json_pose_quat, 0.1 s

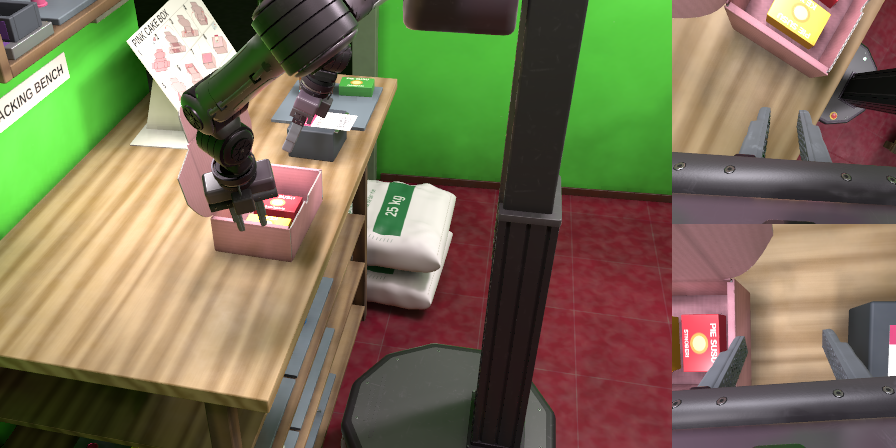R 385 -91 944, 40 2 -91, 4 -100 -1, 76. L 356 271 977, 0 -34 -94, -91 -40 15, 27. Base. Camera -37 1271 1710, 19 -80 -57, -97 -22 -2
{"right": {"position": [0.385, -0.091, 0.944], "rotation": [0.007, -0.978, -0.021, -0.207], "gripper": 0.076}, "left": {"position": [0.356, 0.271, 0.977], "rotation": [0.147, 0.830, -0.530, 0.093], "gripper": 0.027}, "base": [0.000, 0.000, 0.000]}

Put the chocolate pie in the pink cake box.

{"right": {"position": [0.384, -0.144, 0.944], "rotation": [0.010, -0.978, -0.034, -0.206]}, "left": {"position": [0.355, 0.271, 0.977]}}
